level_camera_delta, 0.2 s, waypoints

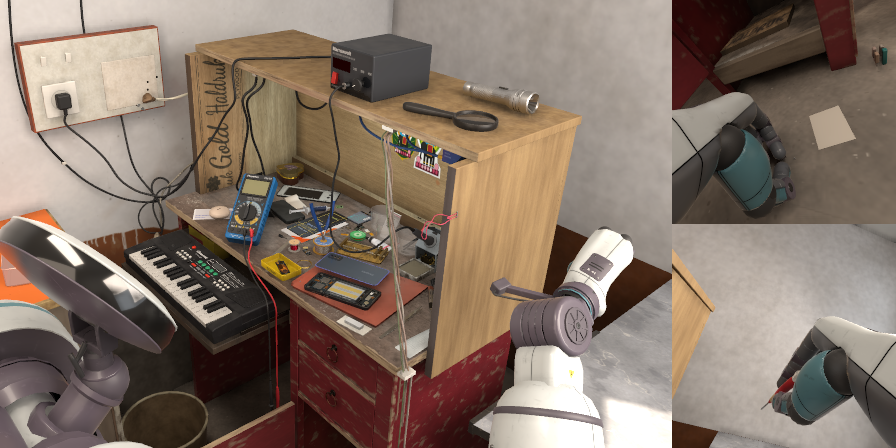R 461 568 943, 49 52 70, 51 -82 25, 0, tips 22 43 153, 24 70 155, 9 56 79. L -90 1583 982, 8 100 -3, -39 1 -92, 0, tips 24 -45 133, 27 -72 135, 9 -55 93. Base. Camera 1592, 1 47 88, 100 -3 0

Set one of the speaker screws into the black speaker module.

R500500500500500500500t501509498i501492498m500500500 L500502500t500500500i500500500m499500500 B500500500
